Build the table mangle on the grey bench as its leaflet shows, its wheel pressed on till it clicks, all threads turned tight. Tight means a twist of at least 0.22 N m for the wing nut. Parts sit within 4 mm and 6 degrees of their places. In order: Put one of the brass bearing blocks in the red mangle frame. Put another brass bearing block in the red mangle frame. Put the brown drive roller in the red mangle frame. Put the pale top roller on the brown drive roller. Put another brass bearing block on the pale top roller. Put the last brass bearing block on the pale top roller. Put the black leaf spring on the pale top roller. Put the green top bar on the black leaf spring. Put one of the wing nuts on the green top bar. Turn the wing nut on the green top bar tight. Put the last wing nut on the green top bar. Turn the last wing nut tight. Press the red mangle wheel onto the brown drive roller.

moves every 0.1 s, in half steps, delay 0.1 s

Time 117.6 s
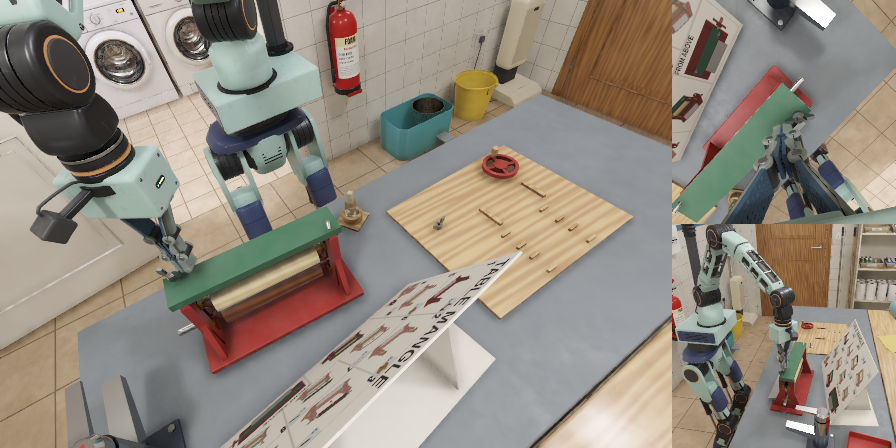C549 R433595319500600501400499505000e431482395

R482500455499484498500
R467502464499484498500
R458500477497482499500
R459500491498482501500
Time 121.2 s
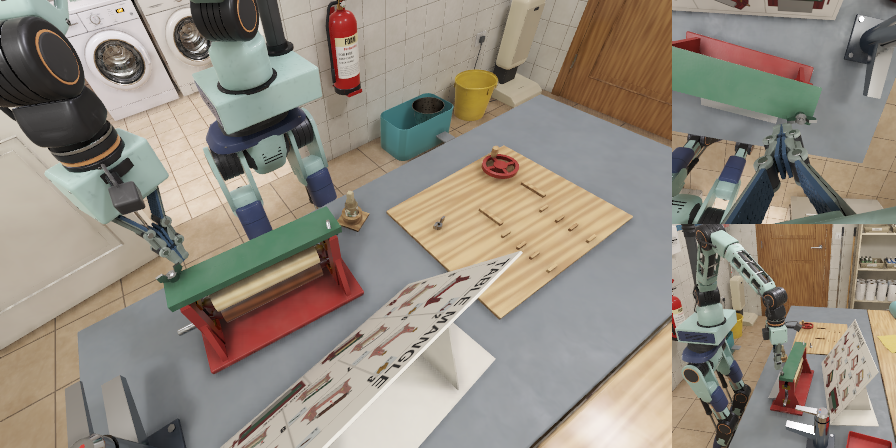C549 R428595325500600500447500415000e422480400

R533500464500484500500
R520502457500482500500
R503500455499482498500
R487500459499482498500
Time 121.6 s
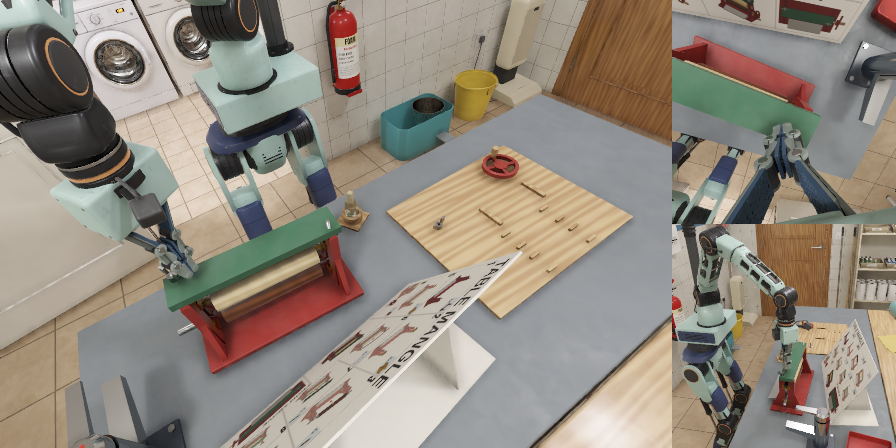C549 R433595316500600500459500409000e422485393

R468500467500482500500
R458502477500482500500
R451500494498484501500
R453500510498484501500
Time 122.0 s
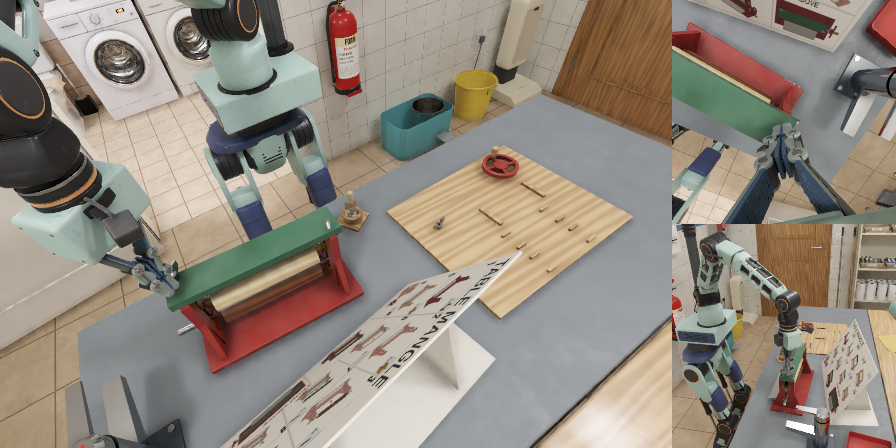C549 R425595312500600501471501404000e417488391

R461500524498482501500
R473500538500484500500
R486500546500490500500
R504500546
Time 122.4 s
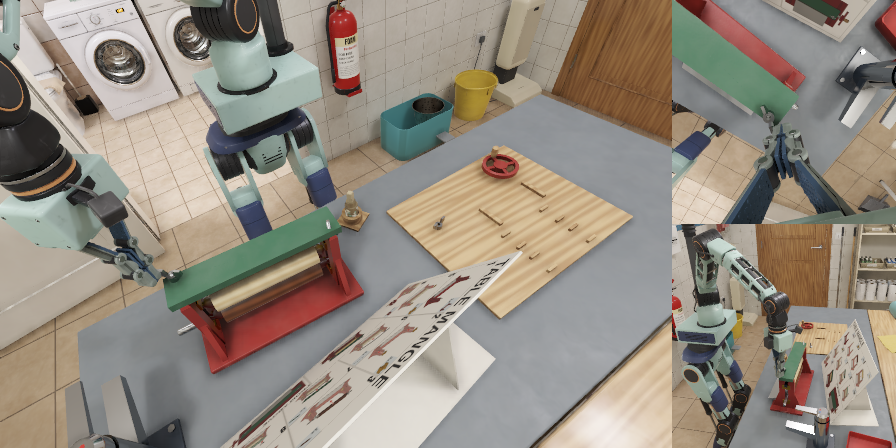C549 R418595318500600500482500402000e414484396

R523500542
R533498532
R512500514
R484500495502500499540
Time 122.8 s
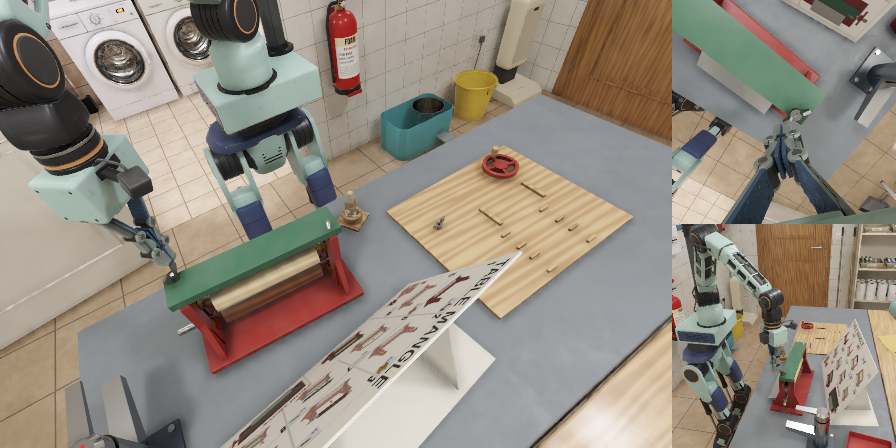C549 R423595325500600499482499402000e416480401

R475500479502500499540
R485500472502500499540
R496500475500500500540
R501502486500498500534
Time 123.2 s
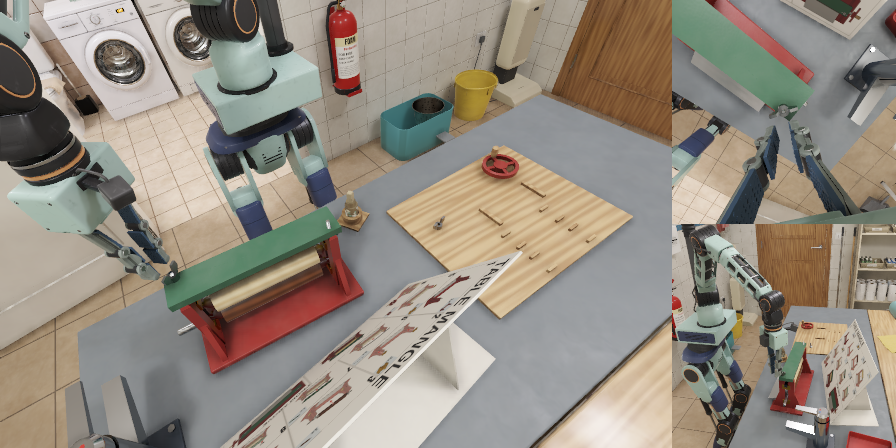C549 R419595320501600501482501402032e414483397

R511502492498492501500
R524502494498488501500
R531502494500490500500
R529502495
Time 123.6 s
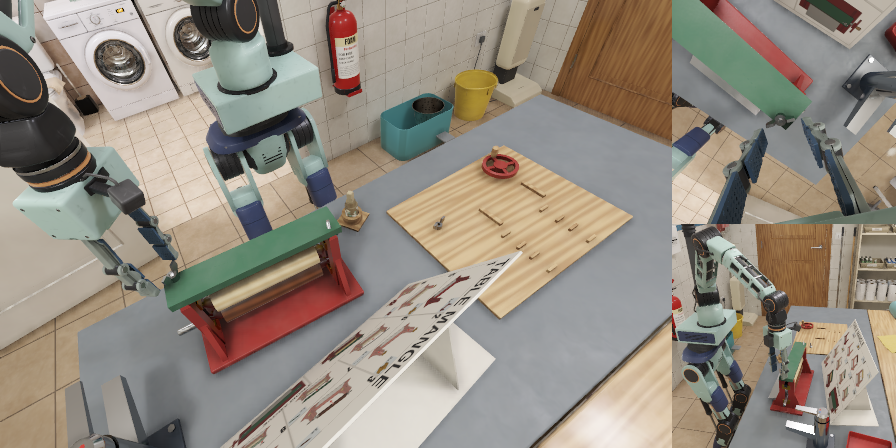C549 R423596319500600500489500401052e416484396

R519500497
hold
hold
hold
R500500500500502500494
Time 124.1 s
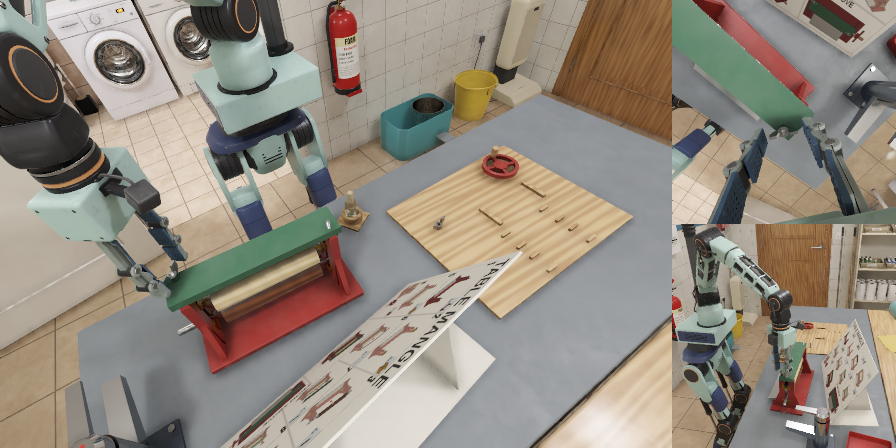C549 R426596318500600500489500401052e417484395

R503500501500502500460
R503500501500502500460
R500500500500500500460
R499500498500500500500
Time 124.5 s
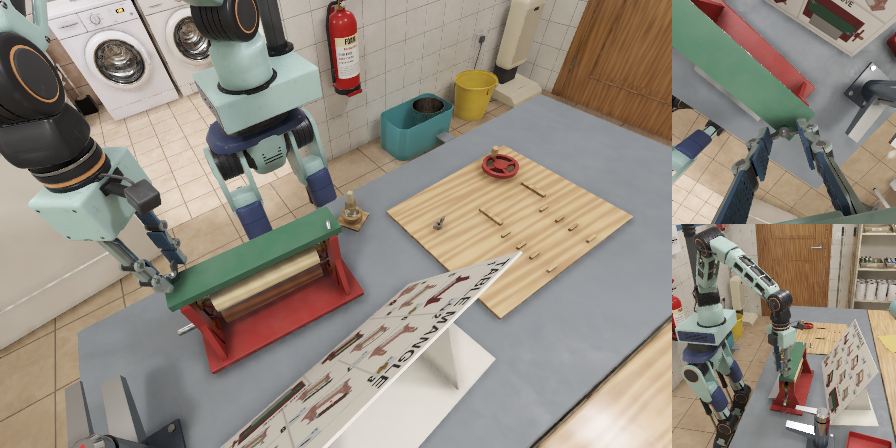C549 R426596319500600500488500401037e417484395

R499500498500506500500
R499500498500538500500
R500500500500574500500
R500500500500588500500
